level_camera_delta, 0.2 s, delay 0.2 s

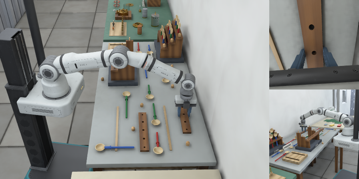R 277 1105 1234, 0 100 0, 100 0 0, 44. Base. Camera 1969, 0 60 80, 100 0 0

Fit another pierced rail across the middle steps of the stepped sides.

R497427504500500500490 B500500500
